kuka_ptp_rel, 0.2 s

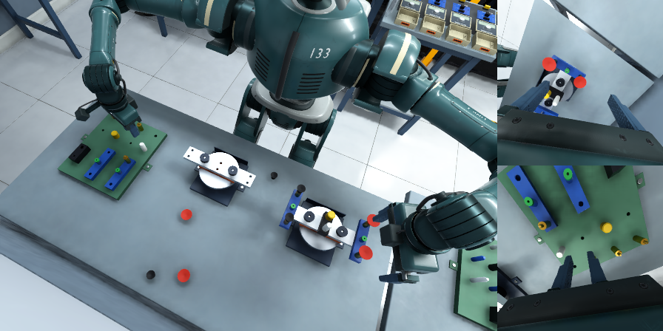R joints 69 84 -76 120 -96 86 50, 351 -381 80, 0 -2 -100, -25 -97 2, 27. L joints 93 70 -76 108 -83 107 -31, 407 346 216, -1 1 -100, 94 33 -1, 110. Torso joints 401. Base. Camera 629 108 757, -44 -15 -89, -43 90 6

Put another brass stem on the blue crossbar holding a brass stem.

R: PTP_REL {A1 -1.80, A2 5.84, A3 -0.73, A4 3.94, A5 -0.08, A6 -2.98, A7 -1.49}
L: PTP_REL {A1 0.00, A2 -0.07, A3 -0.02, A4 -0.06, A5 -0.02, A6 0.01, A7 0.01}
